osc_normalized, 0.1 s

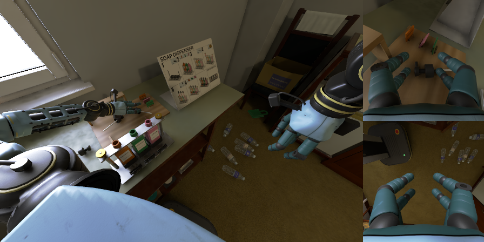R 387 -135 240, 0 -1 -100, 99 -17 0, 36, tips 19 -26 131, 19 26 131, -19 26 131, -19 -26 131. L 457 493 53, 83 -12 -54, 1 -97 23, 54, tips 19 35 131, 19 -35 131, -19 -36 131, -19 35 131. Base. Camera 121 35 532, 57 28 -77, 44 -90 0

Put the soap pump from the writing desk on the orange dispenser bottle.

[0.000, 0.000, 0.000, 0.000, 0.000, 0.000, 0.35, 0.000, 0.000, 0.000, 0.000, 0.000, 0.000, 0.000, 0.000, 0.000, 0.000, 0.000, 0.000, -0.038, 0.006, 0.071, 0.000, 0.000, 0.000, 0.03, 0.000, 0.000, 0.000, 0.000, 0.000, 0.000, 0.000, 0.000, 0.000, 0.000, 0.000, 0.000, 0.000, 0.000, 0.000]
